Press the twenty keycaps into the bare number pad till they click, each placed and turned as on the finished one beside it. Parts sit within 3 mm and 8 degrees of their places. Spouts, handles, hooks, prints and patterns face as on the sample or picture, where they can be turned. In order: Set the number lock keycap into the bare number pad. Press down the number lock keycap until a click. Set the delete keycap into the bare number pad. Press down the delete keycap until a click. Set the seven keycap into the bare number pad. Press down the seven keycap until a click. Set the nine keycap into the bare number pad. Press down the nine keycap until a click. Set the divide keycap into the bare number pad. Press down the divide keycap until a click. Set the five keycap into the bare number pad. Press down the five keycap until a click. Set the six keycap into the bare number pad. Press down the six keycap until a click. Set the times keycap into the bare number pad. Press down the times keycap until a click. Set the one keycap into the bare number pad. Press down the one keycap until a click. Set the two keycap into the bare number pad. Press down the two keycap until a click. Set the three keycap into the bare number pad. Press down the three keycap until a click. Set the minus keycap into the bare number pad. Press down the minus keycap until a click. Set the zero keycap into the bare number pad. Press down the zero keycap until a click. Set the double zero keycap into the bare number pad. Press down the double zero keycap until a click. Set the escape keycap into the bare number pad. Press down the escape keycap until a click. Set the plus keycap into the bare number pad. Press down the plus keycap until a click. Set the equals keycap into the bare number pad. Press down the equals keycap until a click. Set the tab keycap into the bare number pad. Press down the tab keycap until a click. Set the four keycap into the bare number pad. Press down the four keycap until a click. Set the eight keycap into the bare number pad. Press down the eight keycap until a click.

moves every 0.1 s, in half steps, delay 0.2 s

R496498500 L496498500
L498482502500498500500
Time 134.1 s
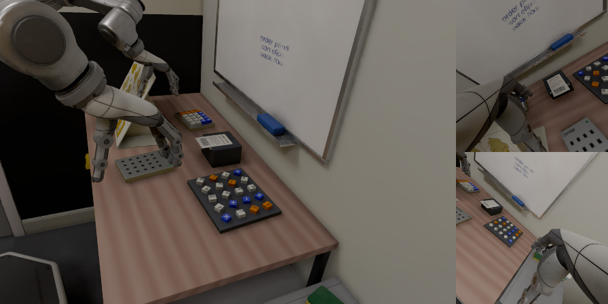C531 R465574359500600500584500554104t509490633i525612635m507613635r489613631e366524303 L450597495500600500416500446104t509510633i525388635m506387635r489387631e357531530

L498458502500492500500
L496436506500488500500
L495426510500488500500
L496418524500486498500
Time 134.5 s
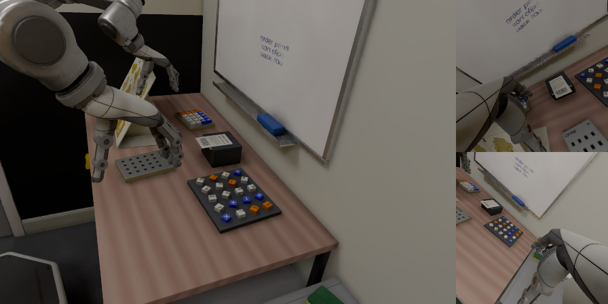C531 R465574359500600500584500554104t509490633i525612635m507613635r489613631e366524303 L450592495500600500418500443104t509510633i525388635m506387635r489387631e356529529

L495420540500484500500
L494428562500482500500
L494442580500482500500
L493458594500482500500
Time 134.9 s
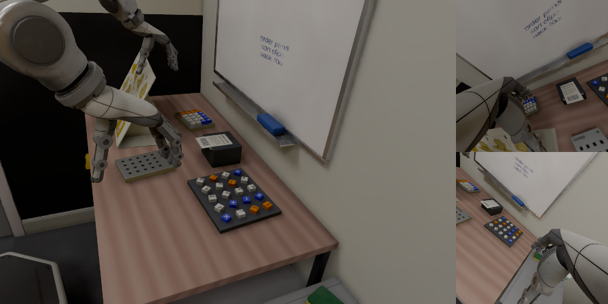C531 R465574359500600500584500554104t509490633i525612635m507613635r489613631e366524303 L450575501500600500424500435104t509510633i525388635m506387635r489387631e353523527

L493472602500480500500
L493484606502480500500
L493490606502482498500
L493496602502482500500
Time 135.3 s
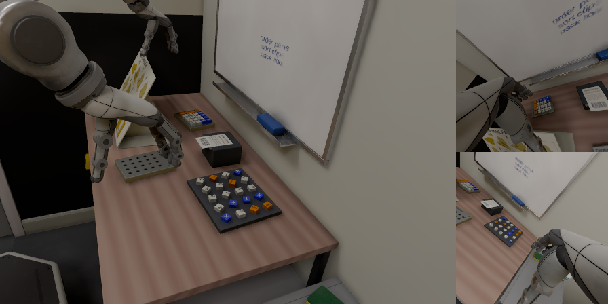C531 R465574359500600500584500554104t509490633i525612635m507613635r489613631e366524303 L449568521500600499434499425104t509510633i525388635m506387635r489387631e350522530

L491498600500482500500
L492500592500484500500
L494502586500484498500
L495502576502486498500
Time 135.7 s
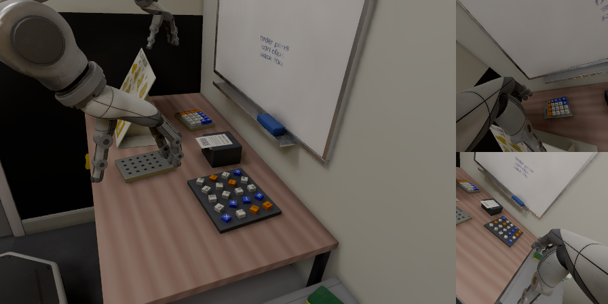C531 R465574359500600500584500554104t509490633i525612635m507613635r489613631e366524303 L448567542500600499445499417104t509510633i525388635m506387635r489387631e348525535

L493502568502488498500
L495500546502492500500
L494500522
hold
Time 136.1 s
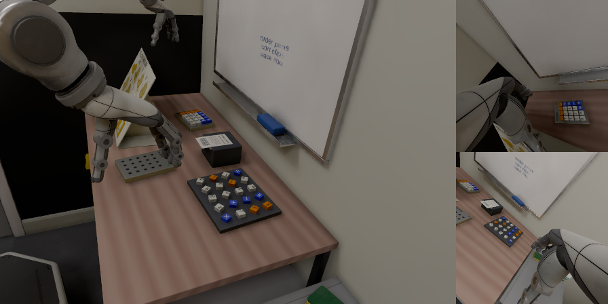C531 R465574359500600500584500554104t509490633i525612635m507613635r489613631e366524303 L447568558500600500453500412104t509510633i525388635m506387635r489387631e348528538

hold
hold
hold
hold
hold
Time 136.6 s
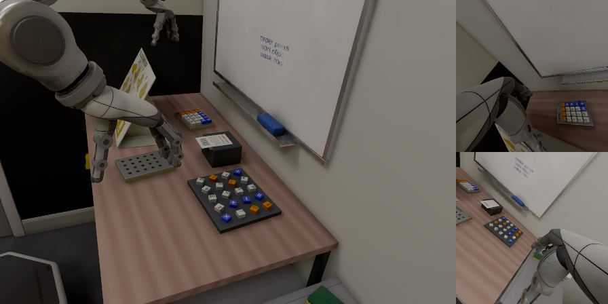C531 R465574359500600500584500554104t509490633i525612635m507613635r489613631e366524303 L447568559500600500453500412104t509510633i525388635m506387635r489387631e348529538

hold
L494496500
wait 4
Ri498500500m499491500r500498500
Ri496500500m498468493r499474500
Ri493500500m499444471r499442481
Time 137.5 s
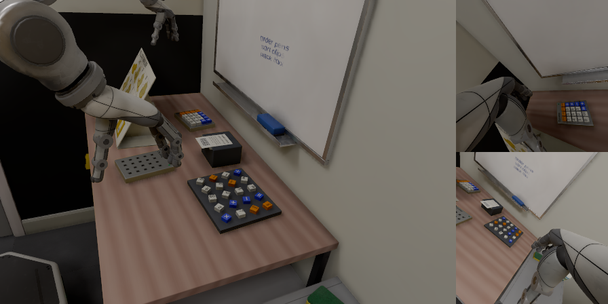C531 R465574359500600500584500554104t509490633i525612635m507613635r489613631e366524303 L447568559500600500453500412104t509510633i525388635m506387635r489387631e348528538

Ri494500499m501450453r500438454
Rm503472456r501464447
Rm502492476r501489466
Rm500499491r501498488
